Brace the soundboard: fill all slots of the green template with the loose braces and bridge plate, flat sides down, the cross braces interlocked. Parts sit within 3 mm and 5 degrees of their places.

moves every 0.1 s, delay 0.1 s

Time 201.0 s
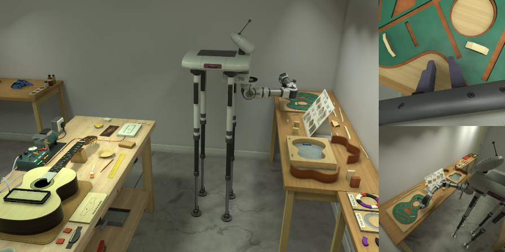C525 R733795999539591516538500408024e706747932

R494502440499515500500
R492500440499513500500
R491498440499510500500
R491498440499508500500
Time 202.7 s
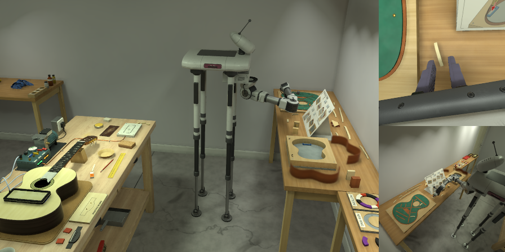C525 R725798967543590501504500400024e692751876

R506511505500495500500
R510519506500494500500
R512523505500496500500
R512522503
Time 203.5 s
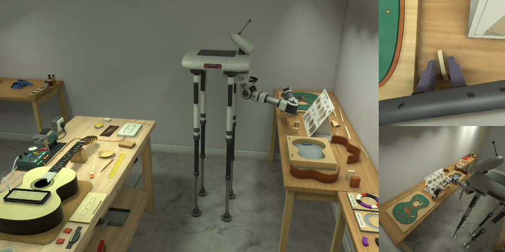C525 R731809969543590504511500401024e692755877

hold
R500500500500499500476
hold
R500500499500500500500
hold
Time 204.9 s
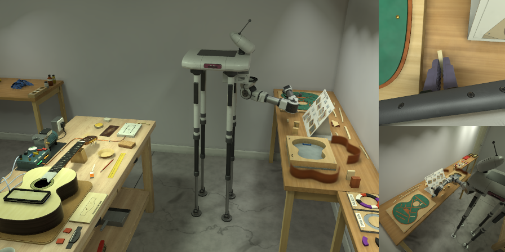C525 R732802971543590505512500401007e693753878

R508479548500495499500
R509486556499493499500
R510489558499492499500
R510491558500490499500
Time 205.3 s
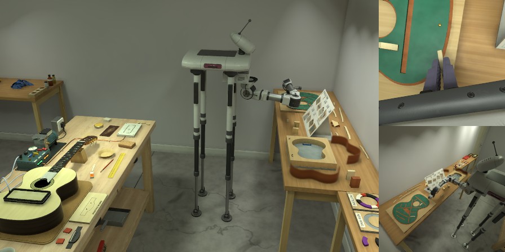C525 R735795990543590507519498402007e701748893

R510493558501488500500
R510495559501486500500
R510499559501486500500
R510502559501487500500
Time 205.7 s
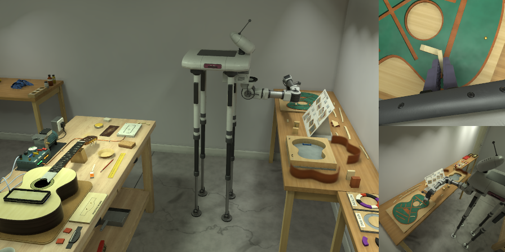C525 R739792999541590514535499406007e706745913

R510505559501489500500
R510507559501490500500
R510509558501491500500
R510511554500492500500
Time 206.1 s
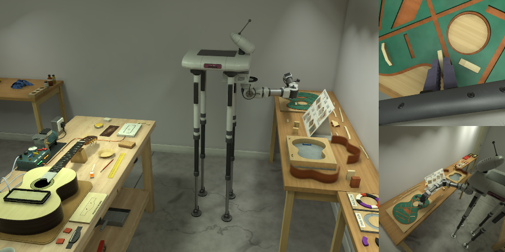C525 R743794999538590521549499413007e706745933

R509512548500493500500
R507512538501494500500
R505512526
R503510514501498499500
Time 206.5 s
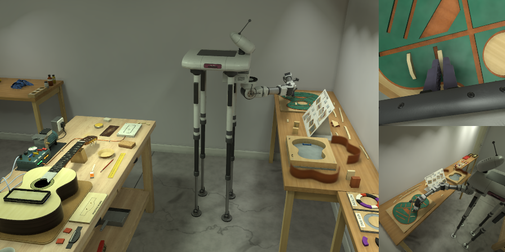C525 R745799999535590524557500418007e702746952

R502506506
hold
R500501500
hold
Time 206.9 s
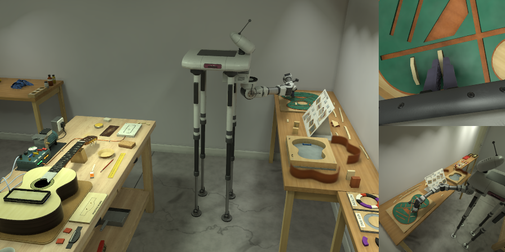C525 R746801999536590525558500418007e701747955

hold
hold
R500504500
R500507500
R500509499
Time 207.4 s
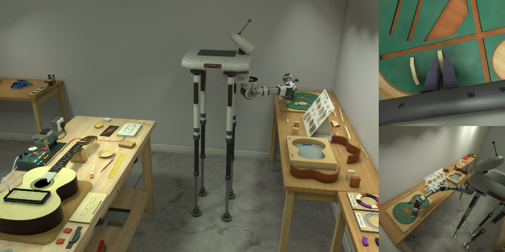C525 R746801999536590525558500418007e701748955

R501507499
hold
R500501500
hold
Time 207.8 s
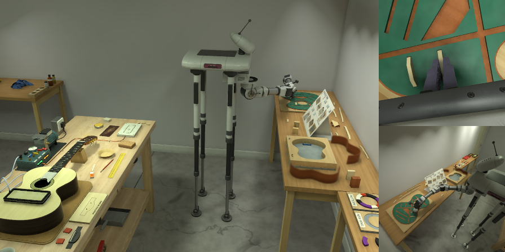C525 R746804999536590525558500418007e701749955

hold
R500501500500500500523
hold
hold
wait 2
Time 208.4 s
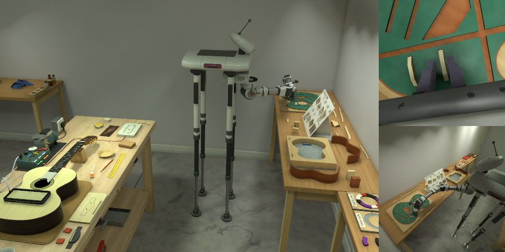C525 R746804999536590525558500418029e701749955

hold
R501496499
R501487500
R498479493
R494476481500498500500
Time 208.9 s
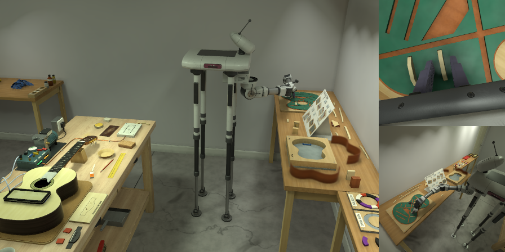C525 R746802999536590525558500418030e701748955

R490481465500496500500
R487488454499495501500
R484496448499494501500
R483500446500494501500e506507441
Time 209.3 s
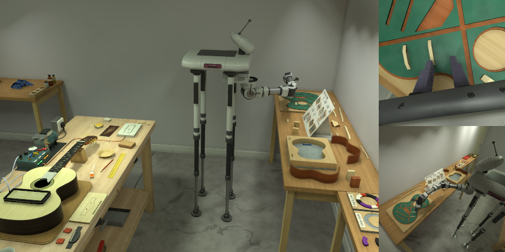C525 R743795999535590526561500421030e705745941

R483502446500494501500e501511439
R483502446500494501500e497509440
R483502446499493500500
R483505445499492500500
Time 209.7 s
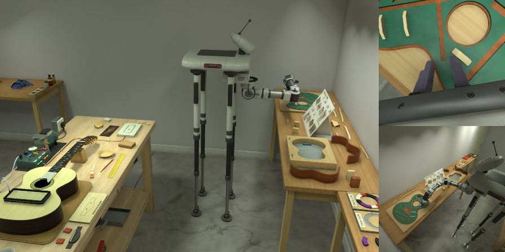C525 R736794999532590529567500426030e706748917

R483504446499491501500
R482504446499490502500
R481503446499488502500
R481502446499487501500
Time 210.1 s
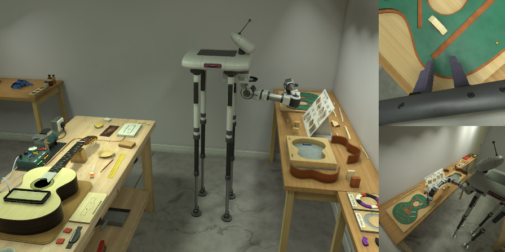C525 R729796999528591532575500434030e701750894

R482500446499486501500
R482499446499487501500
R482499446499487501500
R482499446500488500500
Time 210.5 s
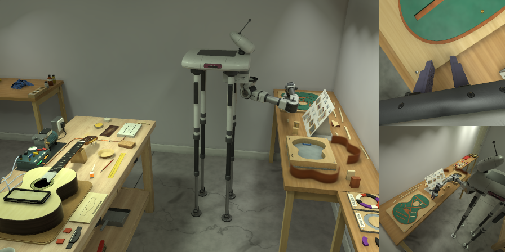C525 R722796981521591536586500449030e690751872

R483499446500488500500
R483499446500489501500e453506460
R483500446499489501500
R483501447499489501500
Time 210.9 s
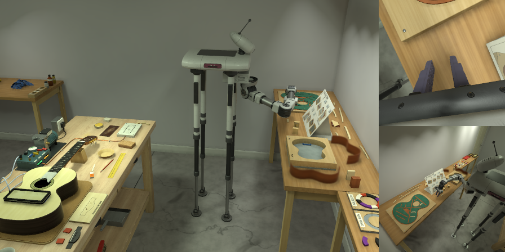C525 R715795960515591538593500464030e672752854

R484501450499490500500
R486502455500491500500
R488504464500492501500
R491507474500494501500
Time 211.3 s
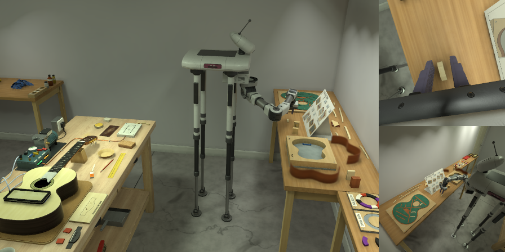C525 R708795940509591540597500477030e652754842

R495506485499496500500
R498504493
hold
hold
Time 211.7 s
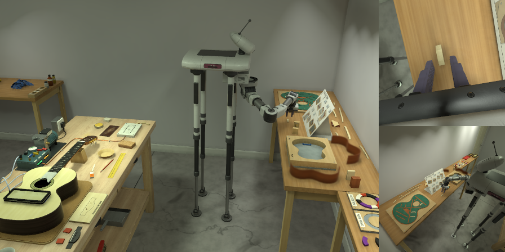C525 R706797932506591540599500483030e645755840

hold
R499506503500501501500
R497513506
R498520509500501500500
R499523510
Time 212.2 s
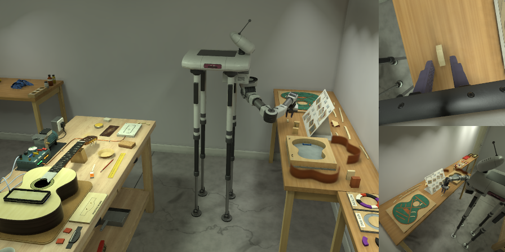C525 R705800933506592540598501482030e645756840

R501521510500501500500
R501516507
R501509504
hold
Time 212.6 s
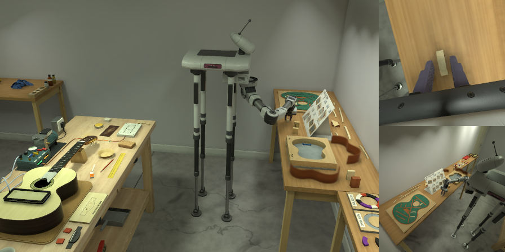C525 R705808937506592540598501481030e647760842

hold
hold
R500499500500500500470
hold
R500500500
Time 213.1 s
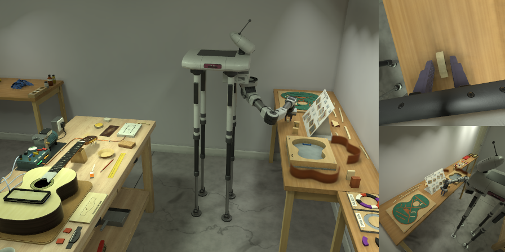C525 R705809937506592540598501481030e647760842

hold
hold
hold
hold
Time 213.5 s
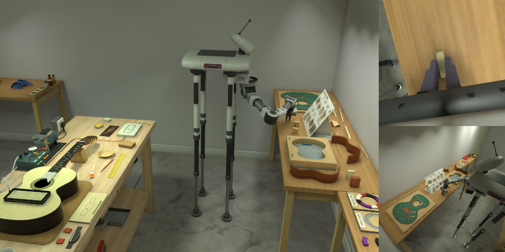C525 R705809937506592540598501481013e647760842

hold
R500495500
R500486500e501499500
R504479505e509495502
R511476514e522490506
R522480525
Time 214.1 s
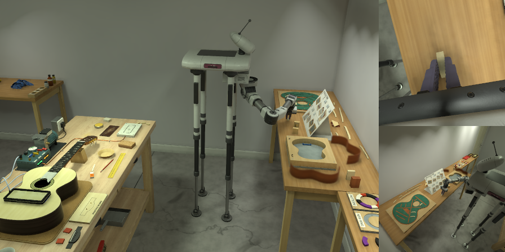C525 R706804938506592540598501481013e648759842

R530489535
R535497541
R536500543501499499500
R537498542
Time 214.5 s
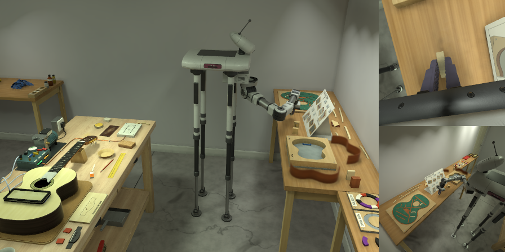C525 R716799950506592539598502481013e666755850

R537495541
R537493541
R537491541
R537491540
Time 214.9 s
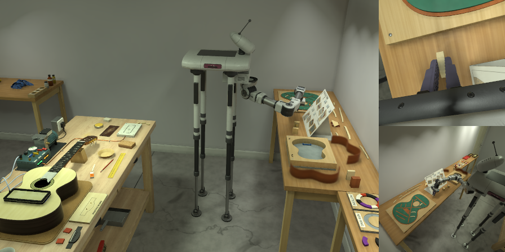C525 R731798967506591540598501482013e683753865

R537492540500500499500
R537494540
R538496540e525497548
R539498540
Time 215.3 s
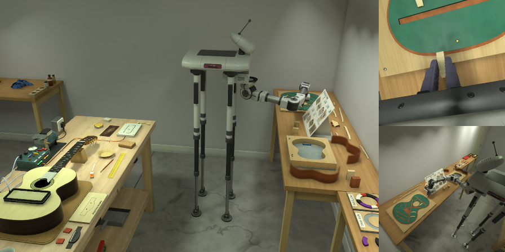C525 R745795983506592540598501483013e696749882

R539501540
R538504540
R538506539
R535508536
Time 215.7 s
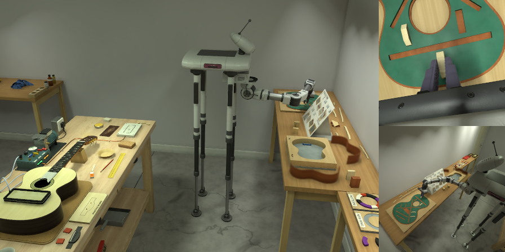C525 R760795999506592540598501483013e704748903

R531510531
R525512524
R518513516
R511511509
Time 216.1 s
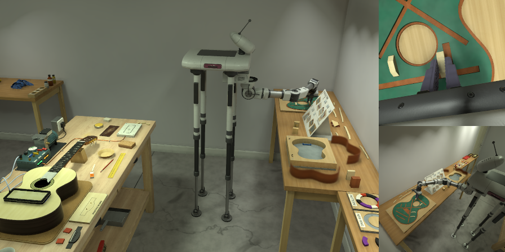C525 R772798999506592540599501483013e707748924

hold
hold
hold
hold
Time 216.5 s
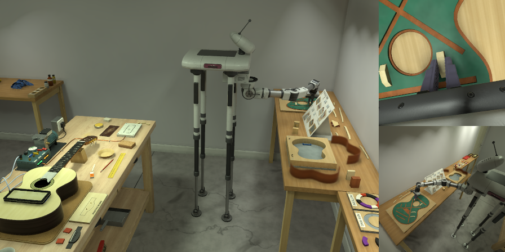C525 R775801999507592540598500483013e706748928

R500504500
R500507500
R500509500
R500507500
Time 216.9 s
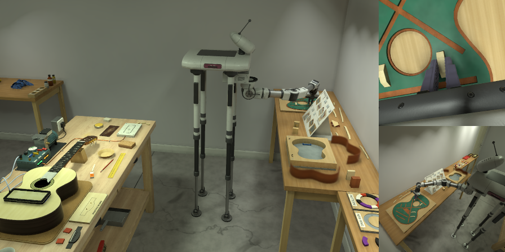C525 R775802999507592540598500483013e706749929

R500505500
hold
hold
R500501500500500500516
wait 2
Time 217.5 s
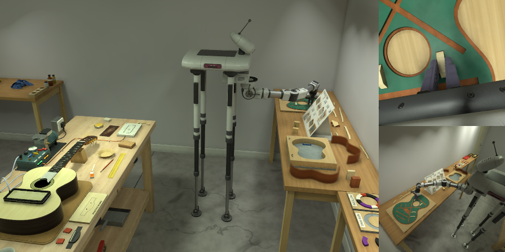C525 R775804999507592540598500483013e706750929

hold
hold
hold
R500496500
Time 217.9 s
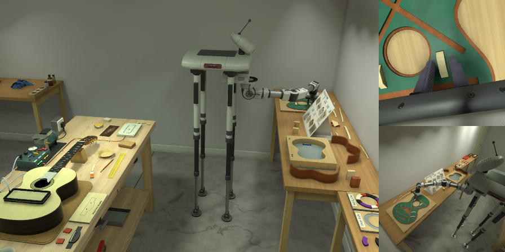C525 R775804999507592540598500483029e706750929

R500487500
R500472500
R500459500
R500450500
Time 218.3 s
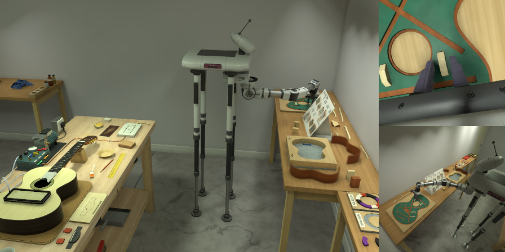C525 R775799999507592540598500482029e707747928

R499446500
R498444500
R497443499500500499500
R496443498499500499500
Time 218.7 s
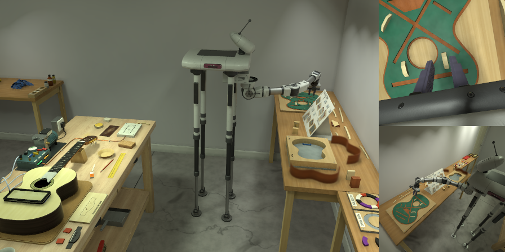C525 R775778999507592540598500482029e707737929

R494443496499501499500
R488449492499502497500
R479459484498505495500
R474467481499506493500
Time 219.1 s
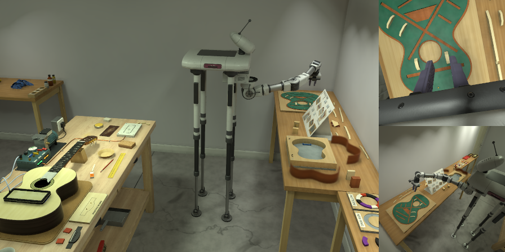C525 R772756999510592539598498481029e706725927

R475470484500506494500
R480473490501505495500e495489475
R488477496502503497500
R495483499
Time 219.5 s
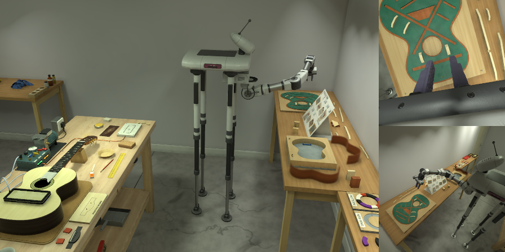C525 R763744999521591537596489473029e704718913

R499492499501501500500
hold
R500501500
hold
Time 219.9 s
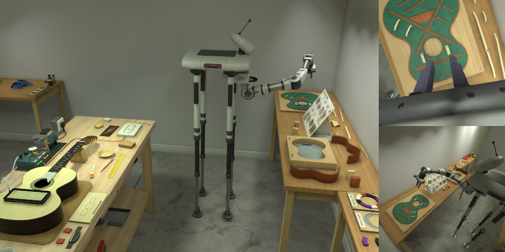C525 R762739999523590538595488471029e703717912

hold
B503497500
B508492501
B516485501
B523478502
